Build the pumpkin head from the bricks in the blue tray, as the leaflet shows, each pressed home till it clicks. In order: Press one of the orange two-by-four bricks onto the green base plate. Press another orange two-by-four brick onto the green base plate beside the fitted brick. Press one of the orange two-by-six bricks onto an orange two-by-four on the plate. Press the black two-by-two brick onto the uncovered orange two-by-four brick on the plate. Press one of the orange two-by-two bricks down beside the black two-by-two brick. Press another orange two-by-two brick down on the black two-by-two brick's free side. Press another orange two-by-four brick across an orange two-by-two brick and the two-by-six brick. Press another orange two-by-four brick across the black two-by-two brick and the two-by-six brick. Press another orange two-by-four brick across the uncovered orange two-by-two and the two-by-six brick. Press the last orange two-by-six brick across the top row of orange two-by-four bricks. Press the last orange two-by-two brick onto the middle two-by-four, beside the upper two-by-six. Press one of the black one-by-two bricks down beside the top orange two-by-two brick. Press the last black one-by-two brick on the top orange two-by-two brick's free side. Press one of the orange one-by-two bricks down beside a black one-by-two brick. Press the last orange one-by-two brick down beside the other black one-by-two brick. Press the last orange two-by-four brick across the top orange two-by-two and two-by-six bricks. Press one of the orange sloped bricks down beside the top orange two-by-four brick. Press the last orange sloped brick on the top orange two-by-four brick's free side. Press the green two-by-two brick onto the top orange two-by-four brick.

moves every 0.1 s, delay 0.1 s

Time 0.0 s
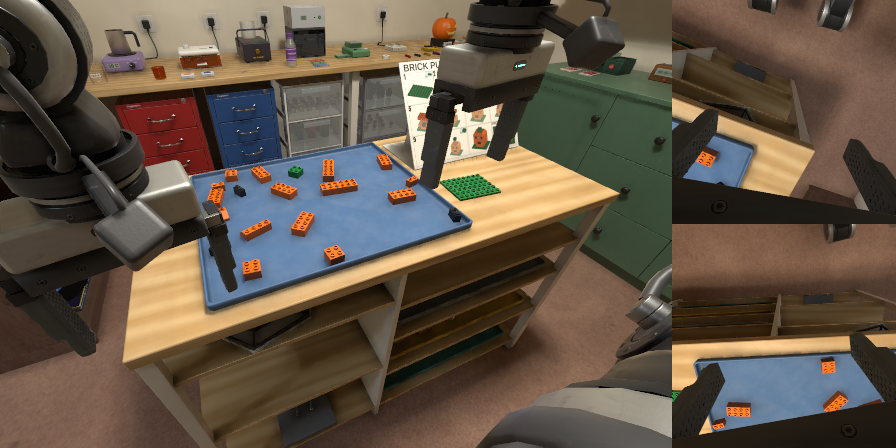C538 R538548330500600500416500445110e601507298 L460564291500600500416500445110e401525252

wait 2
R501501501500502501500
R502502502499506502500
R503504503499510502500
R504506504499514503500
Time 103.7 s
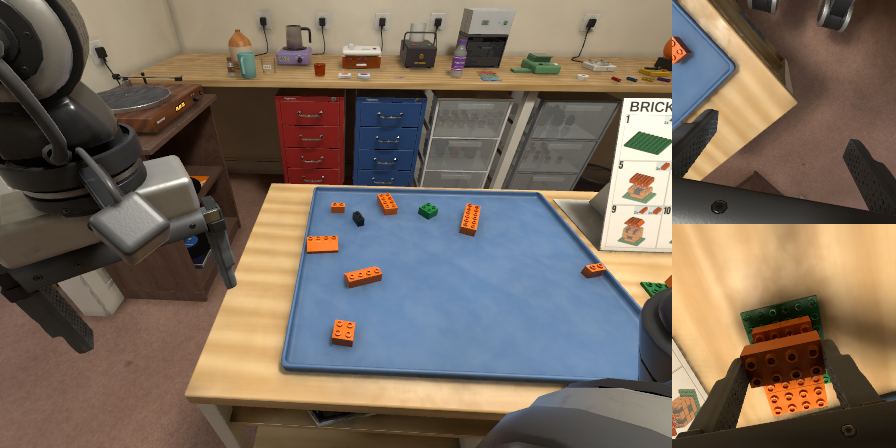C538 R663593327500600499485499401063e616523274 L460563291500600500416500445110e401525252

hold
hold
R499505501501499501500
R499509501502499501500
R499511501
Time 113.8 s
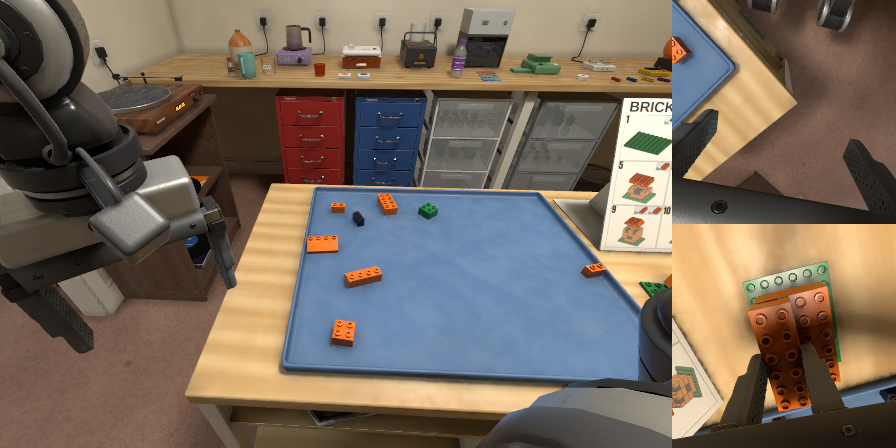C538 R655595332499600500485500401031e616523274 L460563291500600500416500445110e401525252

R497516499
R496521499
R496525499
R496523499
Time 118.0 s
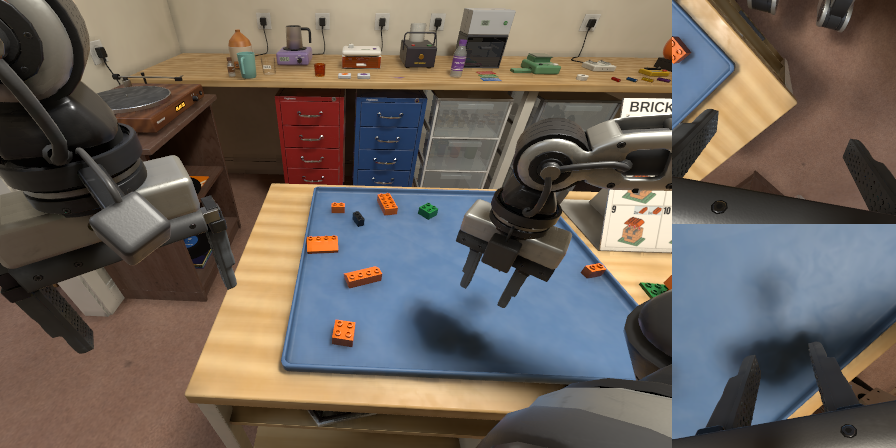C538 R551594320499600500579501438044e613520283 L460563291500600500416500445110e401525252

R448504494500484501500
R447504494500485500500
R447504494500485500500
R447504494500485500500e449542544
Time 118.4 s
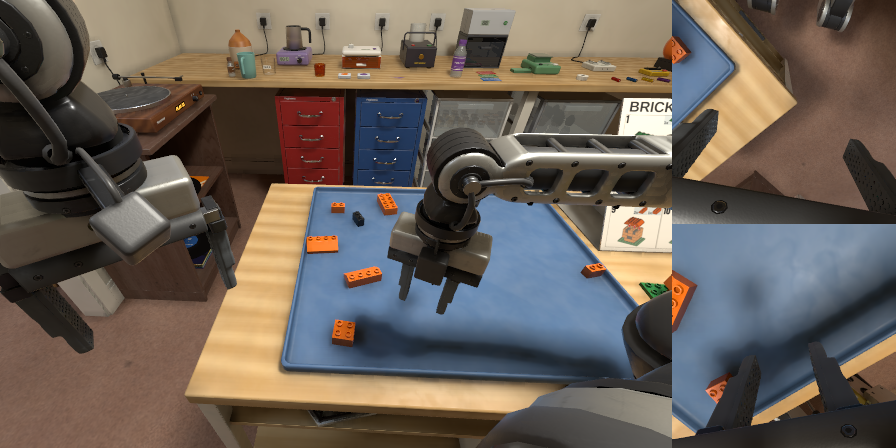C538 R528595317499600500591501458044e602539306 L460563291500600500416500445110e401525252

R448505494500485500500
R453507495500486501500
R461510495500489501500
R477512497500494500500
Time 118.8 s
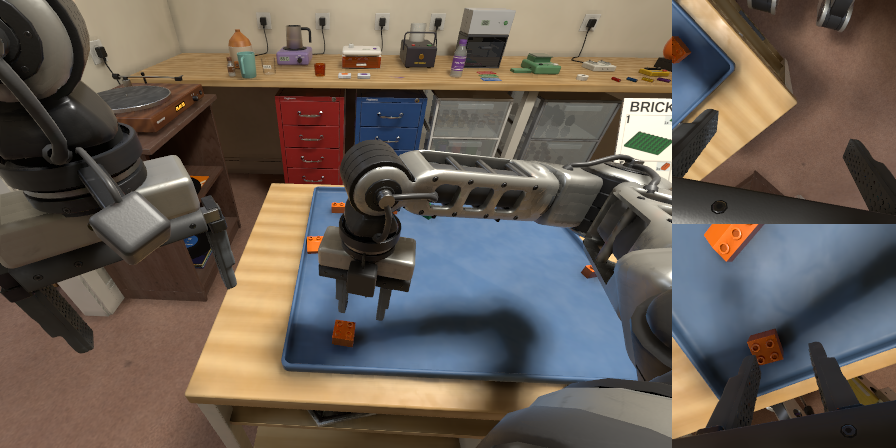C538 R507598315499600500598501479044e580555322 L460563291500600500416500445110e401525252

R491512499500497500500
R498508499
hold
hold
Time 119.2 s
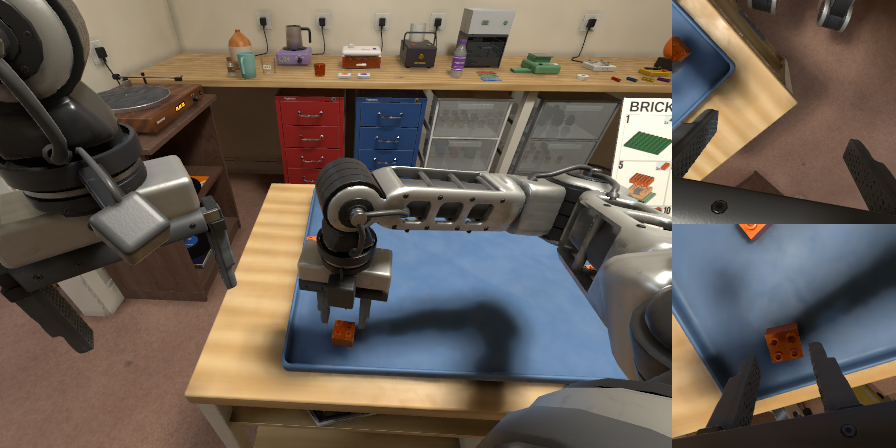C538 R502602315499600500599501483044e573559324 L460563291500600500416500445110e401525252

hold
R500505500
R500510500
R501514500
R501516501500501500500
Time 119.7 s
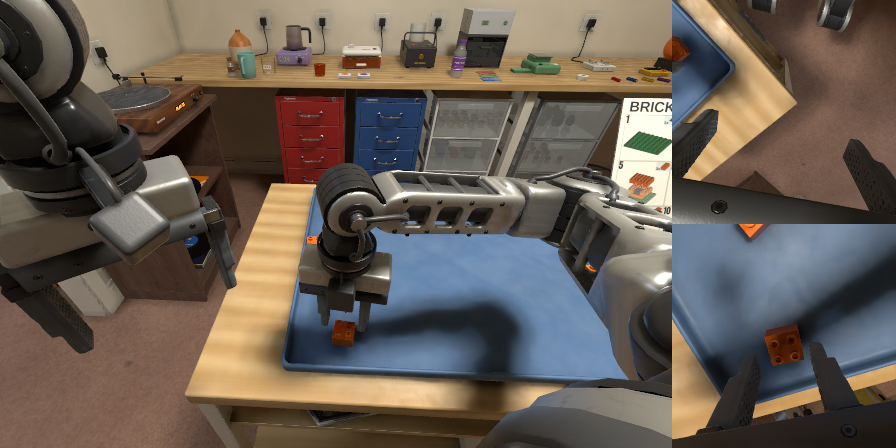C538 R502604314499600500599501483044e573560324 L460563291500600500416500445110e401525252

R500515501
R500511500
R500505500501500500500
hold
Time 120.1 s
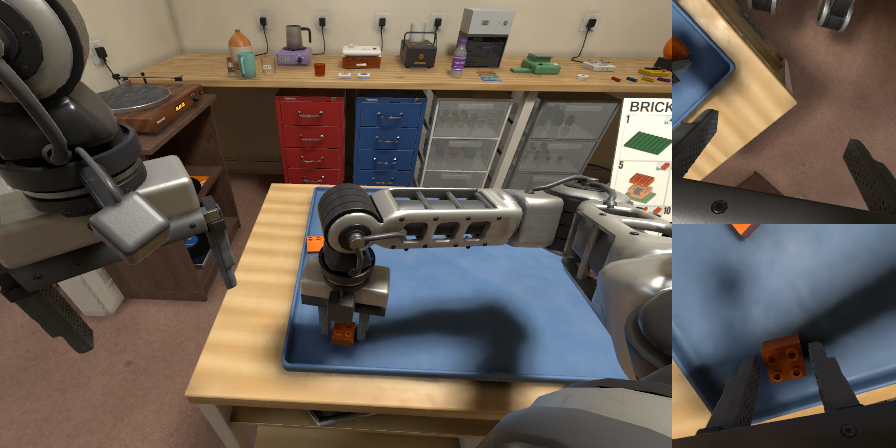C538 R502610315499600500598501482044e574562323 L460563291500600500416500445110e401525252

hold
hold
R500500500500500500460
R500500500500500500460
R500500500500500500468
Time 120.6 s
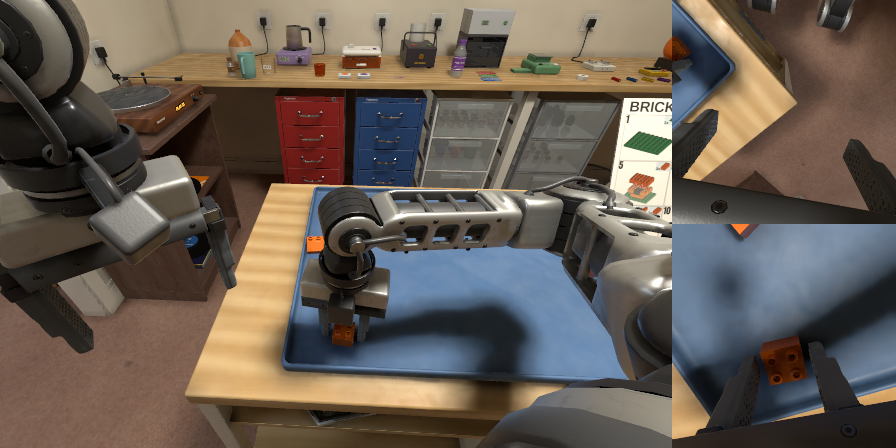C538 R502611315499600500598501482032e574562323 L460563291500600500416500445110e401525252

hold
R500496500
R500488500
R507482500
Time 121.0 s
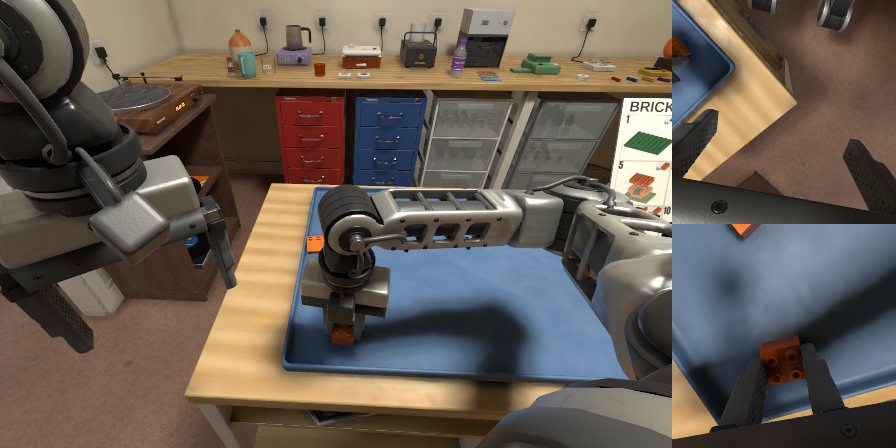C538 R502609315499600500598501482031e574562323 L460563291500600500416500445110e401525252

R518480501
R531483502
R543487503
R550491503
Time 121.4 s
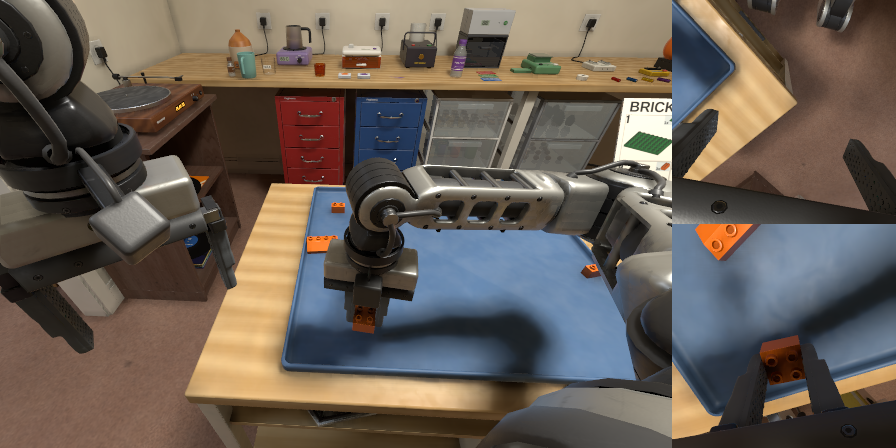C538 R512601315499600501598501482031e582556321 L460563291500600500416500445110e401525252

R552492503499499499500
R552493503
R552494503
R552494503
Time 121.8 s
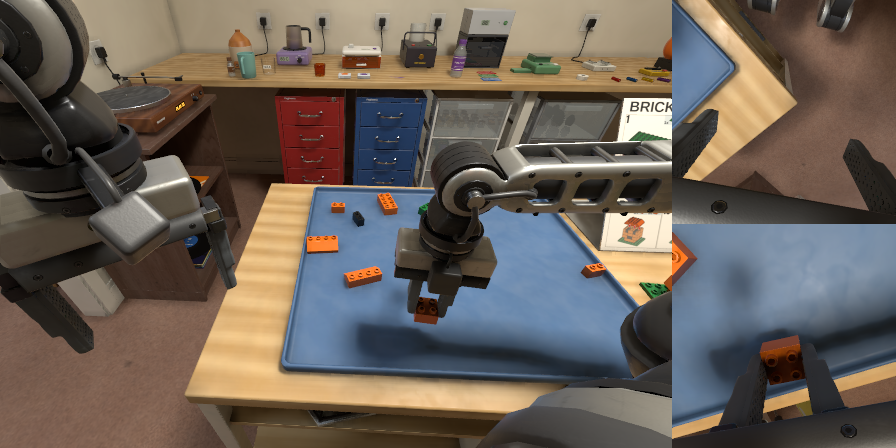C538 R535598317500600500599500483031e603538305 L460563291500600500416500445110e401525252

R552493503e522456445
R553493504
R553494504
R552494503500499499500
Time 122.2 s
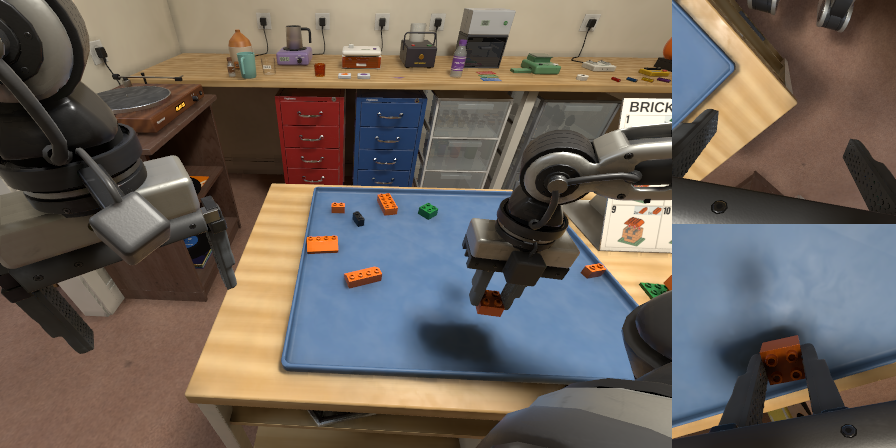C538 R558595318499600500598500483031e613518281 L460563291500600500416500445110e401525252

R552493503
R552493503
R552494503e500495470
R552494504
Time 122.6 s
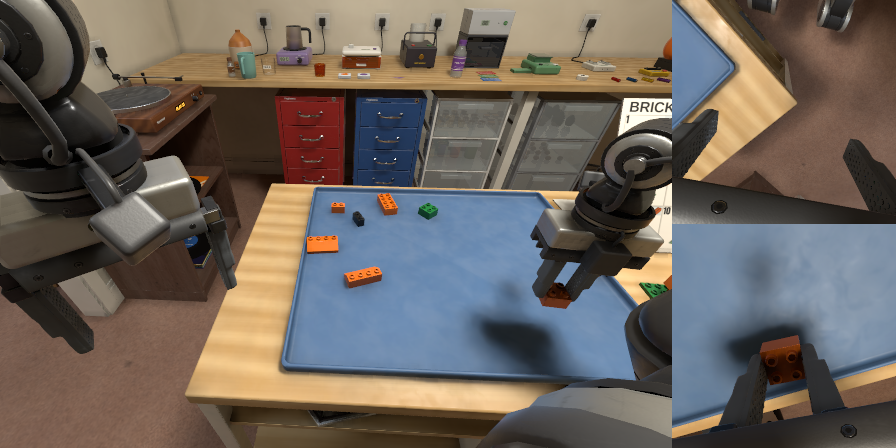C538 R581592319500600500599500483031e614509264 L460563291500600500416500445110e401525252

R552493503
R552493503500499499500
R552494504
R552494504e502506494
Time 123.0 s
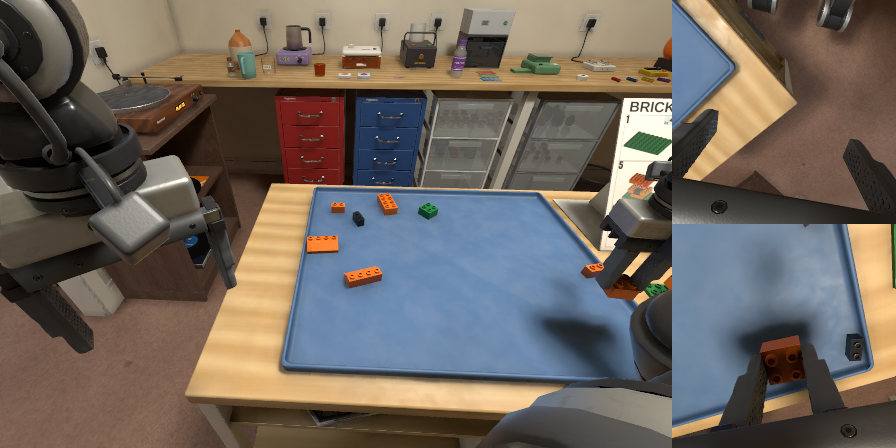C538 R604590321500600500599500484031e613508255 L460563291500600500416500445110e401525252

R552494503e503508497
R551494503e503508501
R551494503500499499500
R552494504
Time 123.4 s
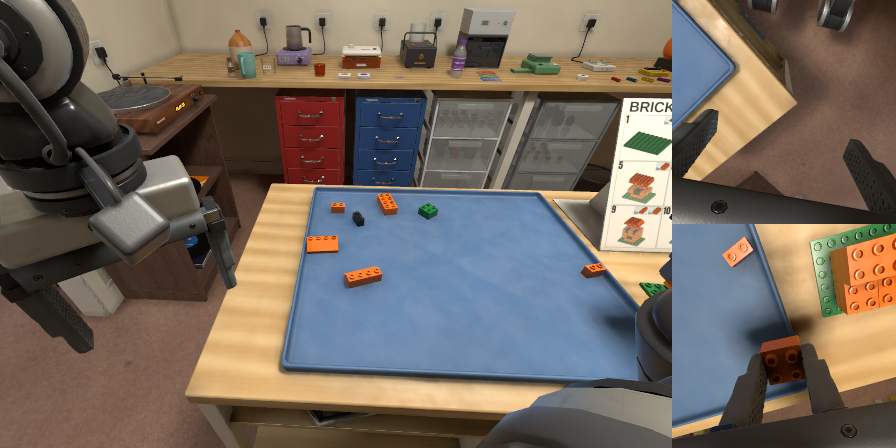C538 R627587322500600500599500484031e614511254 L460563291500600500416500445110e401525252

R552494504
R548497503
R541500502
R529505502
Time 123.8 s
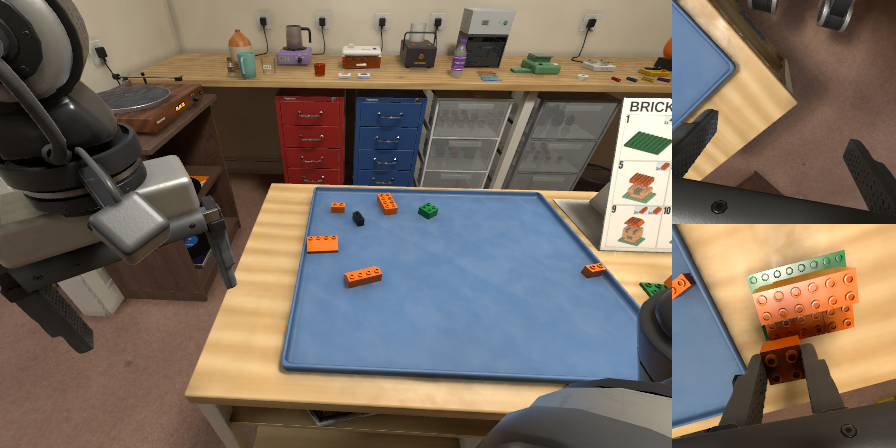C538 R648585323500600500599500485031e616515259 L460563291500600500416500445110e401525252

R515510501
R505509501
R501504500
R500501500
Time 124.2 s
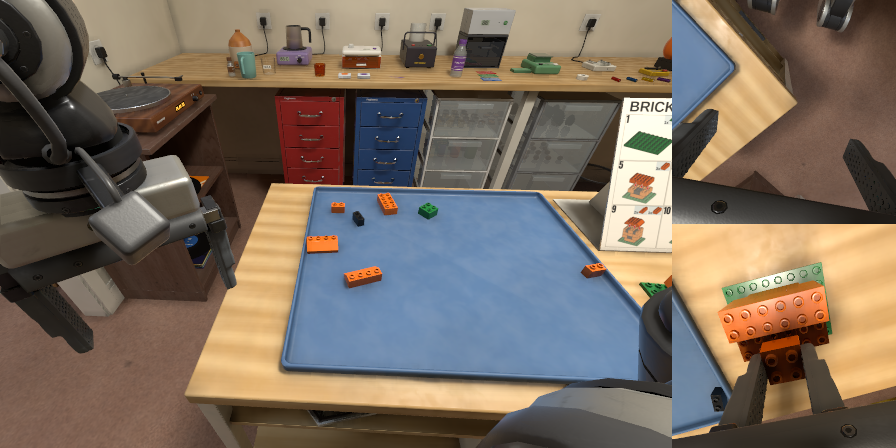C538 R654588324501600500599499485031e617518264 L460563291500600500416500445110e401525252

hold
hold
R499505500500499501500
R498509500
R499512501500499501500
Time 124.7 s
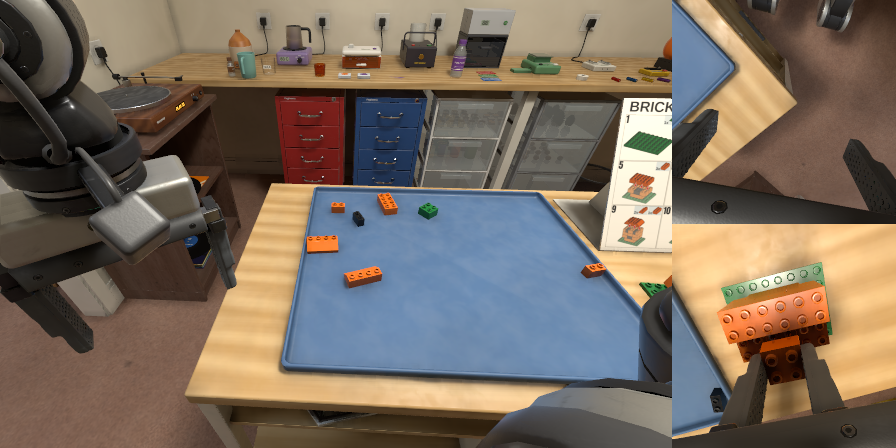C538 R654589324500600500599500485031e617519264 L460563291500600500416500445110e401525252

R499512502
R500510501
R500507500
R500505500
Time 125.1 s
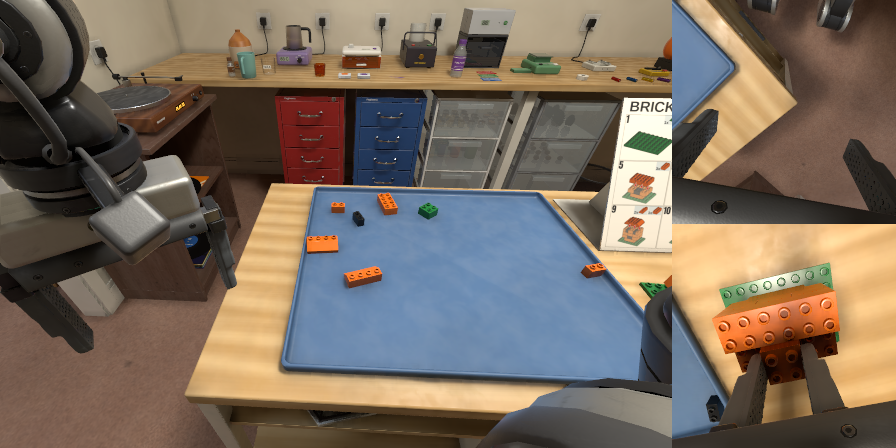C538 R654594324499600500599501486031e617521265 L460563291500600500416500445110e401525252

R500504500e501504500
R499506500e501504500
R499510500e501505500
R498512499
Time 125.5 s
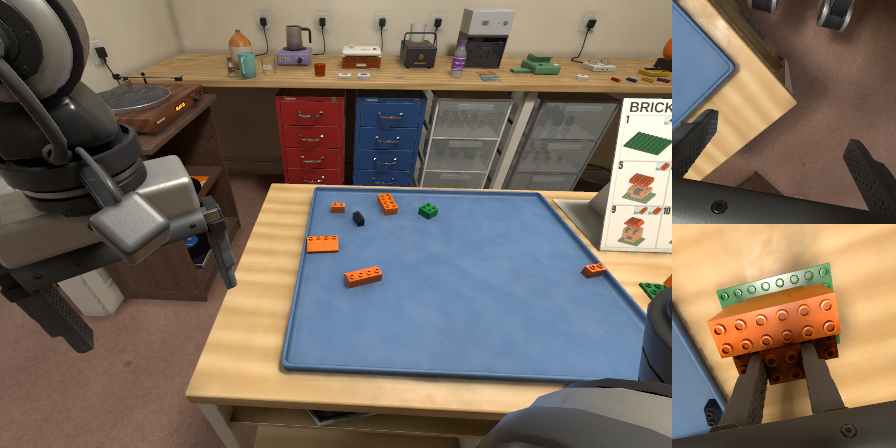C538 R654596324500600500599500486031e618522265 L460563291500600500416500445110e402525253

R498512499
hold
hold
R499507500
R499503500
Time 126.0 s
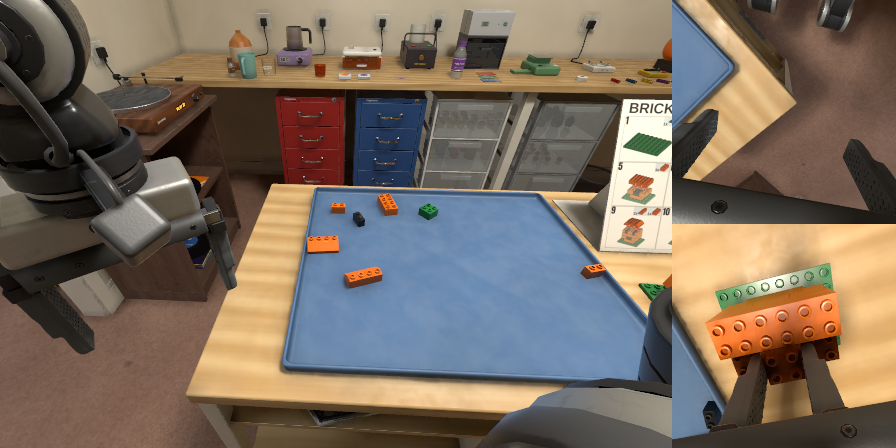C538 R654596324500600501599500486031e618523265 L460563291500600500416500445110e402525253

R499502500
hold
hold
R500500500500500500500
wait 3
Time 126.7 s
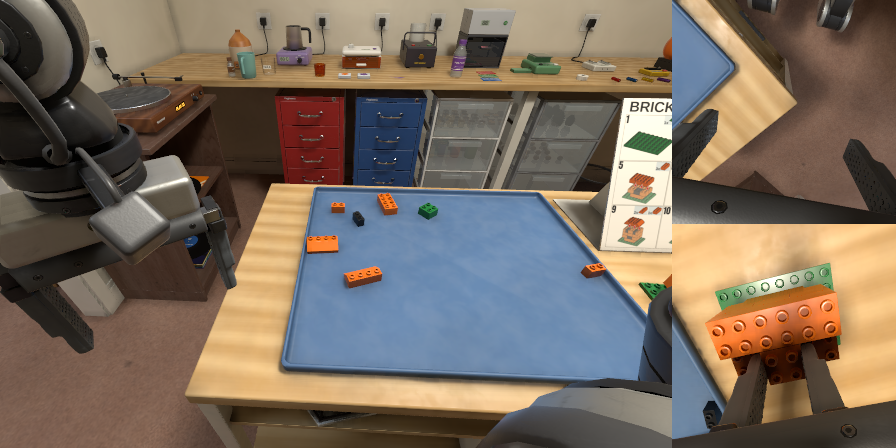C538 R654596324500600500599500486031e617522264 L460563291500600500416500445110e401525252

R500500500500500500510
R500500500500500500509
hold
R500494500499500500500
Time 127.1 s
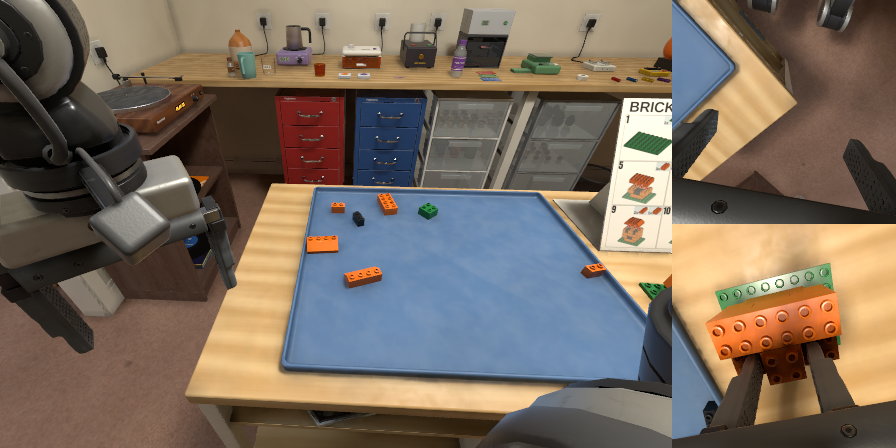C538 R654596324500600500599500486040e617522265 L460563291500600500416500445110e401525252

R499486500
R493482503500499500500
R485483507500498500500
R472490513499497500500
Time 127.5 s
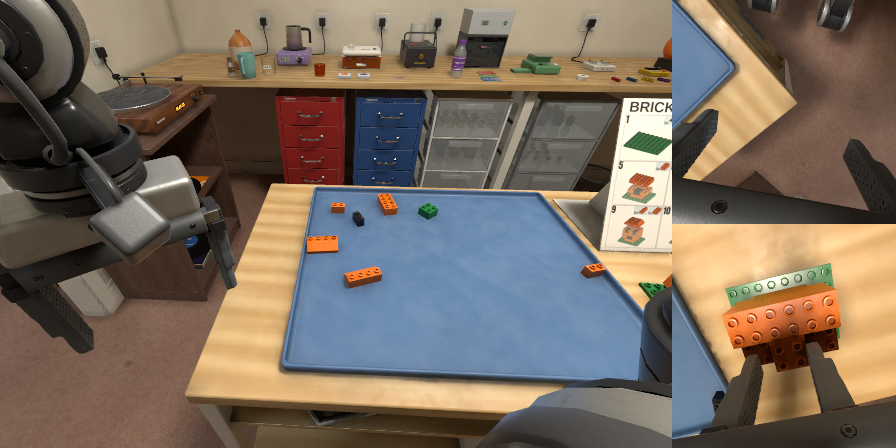C538 R652590325500600500599500487040e617520264 L460563291500600500416500445110e401525252

R459496518500496500500
R453501521500495500500e499498504
R452503521500495501500
R451505521500495501500
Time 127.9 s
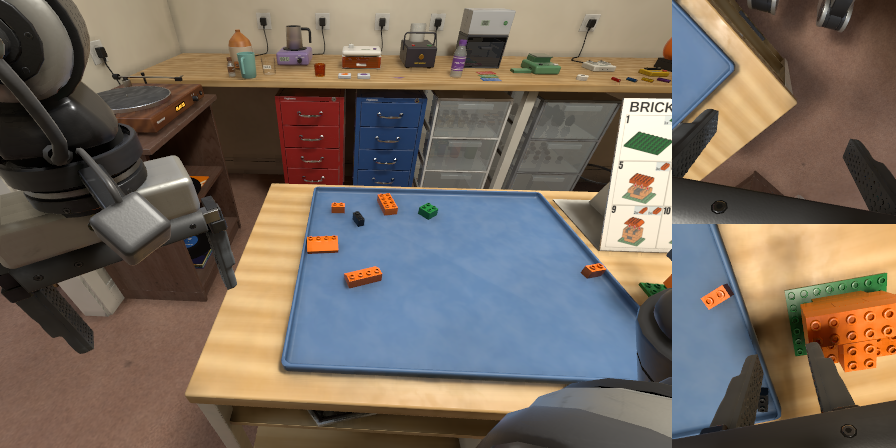C538 R634589333500600499600500493040e616517265 L460563291500600500416500445110e401525253

R451505521500495500500
R450504521500495500500
R451504521500495501500
R451505521500495501500
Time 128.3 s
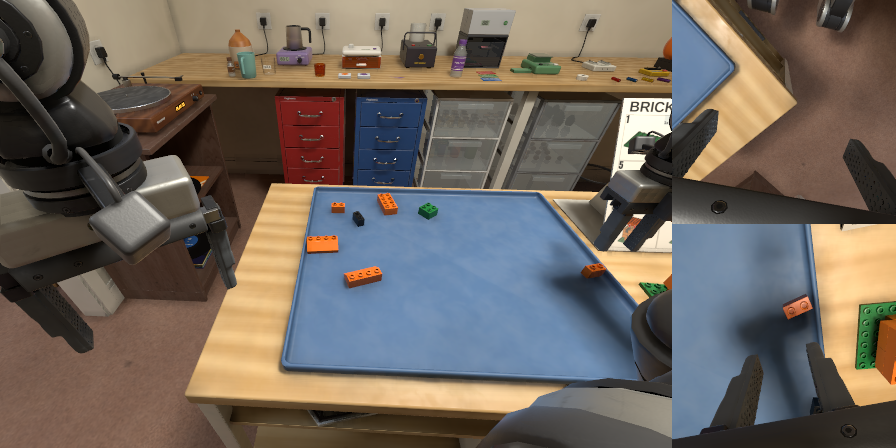C538 R612590342500600499600500501040e615517272 L460563291500600500416500445110e401525252

R451505522500495500500e497514525
R451504522500495500500
R451504522500495500500
R451505521500495500500
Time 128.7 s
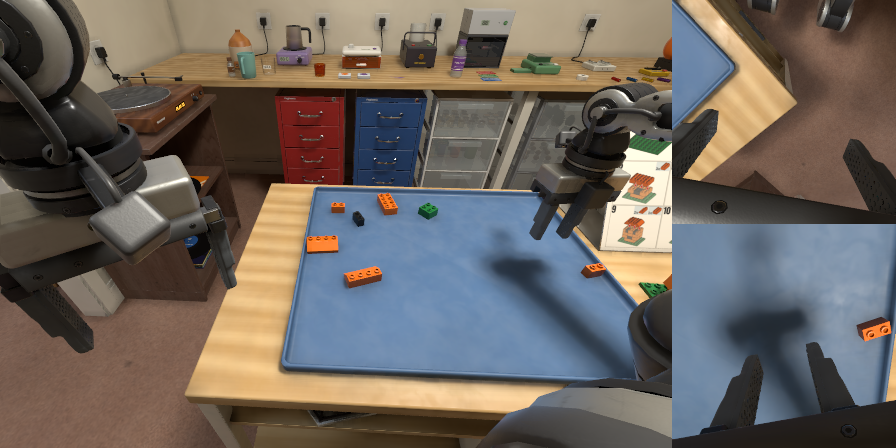C538 R591592352500600499600500509040e613522283 L460563291500600500416500445110e401525252

R451505521500495501500
R452505521500495501500
R452504521500495500500
R451504522501495500500
